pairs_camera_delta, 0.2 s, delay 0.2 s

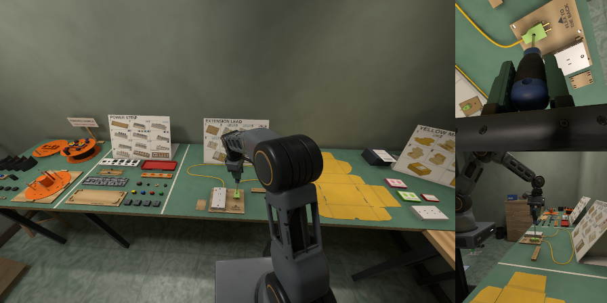R 50 104 721, 17 79 59, -35 61 -71, 31. Base. Camera 745, 0 -76 -65

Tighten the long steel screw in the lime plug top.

position x=-1 y=+1 z=+2 rotation rx=+0.3 ry=+37.8 rz=+32.7 grip=-9 | base forward=+0 left=+0 turn_left=+0.0
